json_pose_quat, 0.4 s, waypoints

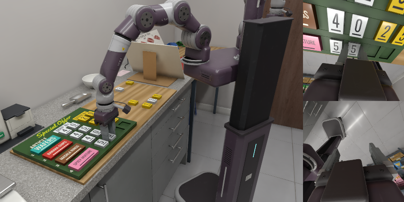R 94 -430 1223, 0 0 -100, 0 -100 0, 94. L 49 639 954, 1 0 -100, 52 -85 0, 33. Base. Camera -715 901 1493, 76 -47 -44, -53 -85 -2
{"right": {"position": [0.094, -0.430, 1.223], "rotation": [0.000, 1.000, -0.002, 0.002], "gripper": 0.094}, "left": {"position": [0.049, 0.639, 0.954], "rotation": [0.000, 0.963, 0.270, 0.005], "gripper": 0.033}, "base": [0.000, 0.000, 0.000]}

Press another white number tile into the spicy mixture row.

{"right": {"position": [0.095, -0.430, 1.223]}, "left": {"position": [0.050, 0.638, 0.952], "rotation": [0.005, 0.963, 0.270, 0.004], "gripper": 0.044}}
